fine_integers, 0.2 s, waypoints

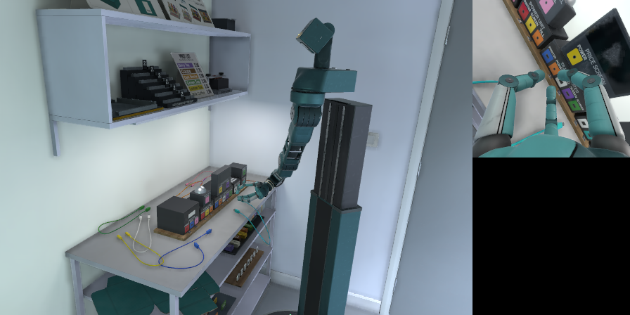R 174 -412 927, 90 -30 -32, -21 -93 30, 26, tips 0 -22 153, 18 11 153, -18 10 153. Base. Camera 837 1148 1671, -36 -88 -30, -93 37 4
17359,-41228,92674,22945,-56,15552,2571,0,-2152,15270,1844,1064,15258,-1789,1033,15280,0,0,0

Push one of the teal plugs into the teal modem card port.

17630,-41104,92616,22868,-2257,16049,2576,0,-2101,15286,1854,1113,15270,-1800,1082,15292,1,0,-4
